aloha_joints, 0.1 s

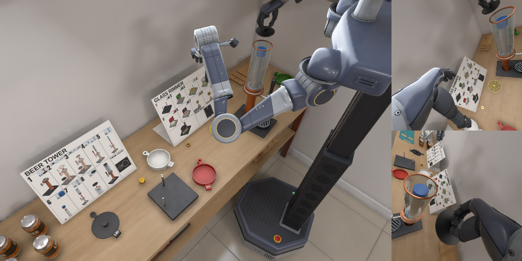R joints 93 88 -75 108 105 -71 -21, 406 -336 519, 0 -1 -100, 81 59 0, 14, tips 15 32 124, 24 62 125, 6 60 126, -10 43 56, -22 42 51. L joints 44 73 -56 96 81 -88 -11, 497 140 532, 0 0 -100, -57 82 0, 96, tips 15 16 120, 21 -110 122, 4 -110 123, -13 -110 120, -28 -109 99. Torso joints 827. Base. Camera 84 941 1196, 32 -57 -76, -87 -50 0
[0.772, 1.266, -0.979, 1.680, 1.420, -1.534, -0.199, 1.00, 0.015, 0.016, 0.120, 0.021, -0.110, 0.122, 0.004, -0.110, 0.123, -0.013, -0.110, 0.120, -0.028, -0.109, 0.099, 1.618, 1.529, -1.303, 1.888, 1.832, -1.232, -0.366, 0.15, 0.015, 0.032, 0.124, 0.024, 0.062, 0.125, 0.006, 0.060, 0.126, -0.010, 0.043, 0.056, -0.022, 0.042, 0.051, 0.827, 0.000, 0.000, 0.000]

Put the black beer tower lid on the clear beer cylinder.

[0.775, 1.259, -0.983, 1.683, 1.416, -1.531, -0.202, 1.00, 0.015, 0.017, 0.121, 0.021, -0.110, 0.122, 0.004, -0.110, 0.123, -0.013, -0.111, 0.120, -0.029, -0.108, 0.099, 1.517, 1.564, -1.202, 1.825, 1.997, -1.379, -0.545, 0.00, 0.016, 0.048, 0.119, 0.023, 0.055, 0.123, 0.006, 0.051, 0.121, -0.010, 0.043, 0.056, -0.021, 0.041, 0.051, 0.830, 0.000, 0.000, 0.000]
